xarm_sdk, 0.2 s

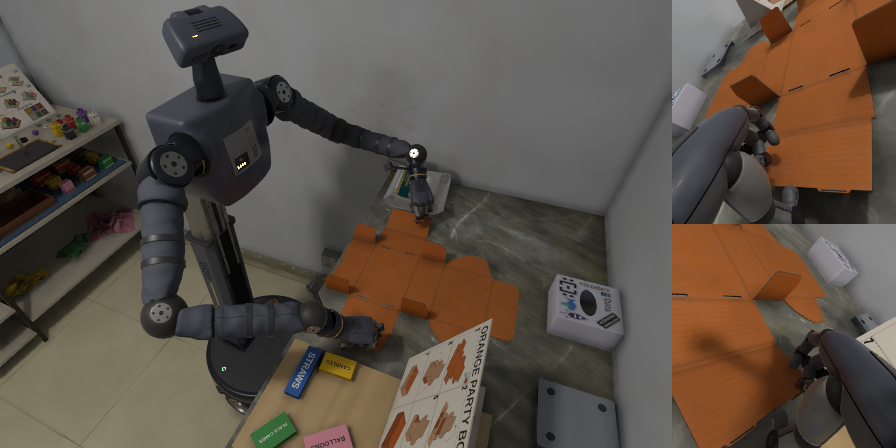R 568 -203 930, 9 7 -99, 75 65 12, 30, tips 13 16 107, 16 78 108, 6 43 74, -10 40 66, -21 39 60. L 537 326 931, 6 -10 -99, -50 86 -12, 31, tips 15 -15 108, 16 -77 107, 6 -44 74, -10 -40 66, -21 -39 60. Base. Camera 794 -743 1875, -35 66 -67, 89 45 -3
right.set_servo_cartesian([567.9, -203.0, 930.3, 173.2, 0.3, 130.5])
right.set_gripper_position(265)
right.move_thumb(13.0, 15.8, 107.0)
right.move_index(16.0, 78.2, 107.6)
right.move_middle(6.3, 43.2, 74.2)
right.move_ring(-9.9, 40.1, 66.1)
right.move_little(-21.3, 39.3, 59.8)
left.set_servo_cartesian([536.5, 326.3, 931.1, -173.3, 0.4, -150.0])
left.set_gripper_position(276)
left.move_thumb(15.0, -14.5, 107.5)
left.move_index(16.1, -77.5, 107.0)
left.move_middle(6.1, -43.9, 74.5)
left.move_ring(-9.9, -40.3, 66.0)
left.move_little(-21.2, -39.1, 60.0)
base.move(0.0, 0.0, 0.0)

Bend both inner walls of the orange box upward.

right.set_servo_cartesian([564.3, -187.7, 941.2, 172.7, -0.2, 139.5])
right.set_gripper_position(252)
right.move_thumb(22.0, 16.8, 106.0)
right.move_middle(6.3, 43.2, 73.5)
right.move_ring(-10.1, 39.7, 65.7)
right.move_little(-21.0, 39.0, 59.2)
left.set_servo_cartesian([533.5, 313.4, 941.0, -173.2, -0.1, -157.5])
left.set_gripper_position(248)
left.move_thumb(19.0, -16.8, 106.4)
left.move_index(16.0, -77.6, 107.1)
left.move_middle(6.1, -43.5, 74.4)
left.move_ring(-9.8, -40.3, 65.8)
left.move_little(-20.5, -38.7, 60.0)
base.move(-0.1, 0.0, 0.0)
